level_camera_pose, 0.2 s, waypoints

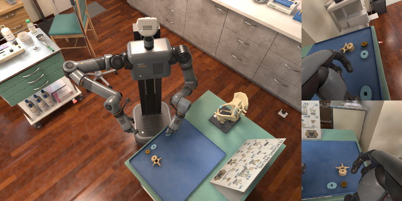R -136 1164 605, 43 89 17, 26 6 -96, 28, tips 17 16 108, 27 77 109, 6 43 74, -13 40 67. L 92 1296 657, -17 98 11, 38 -3 92, 32, tips 17 -13 110, 27 -79 111, 6 -44 75, -13 -40 67. Base. Camera 1389, -3 82 57, 100 3 0
R466791401543589517526506404028t500500500i500500500m500500500r500500500 L523824414483598511538497592032t500500500i500500500m500500500r500500500 B500500500

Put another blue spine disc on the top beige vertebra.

R466791401542589518528506404028 L522832414484597519565496576032t499500500m500501500
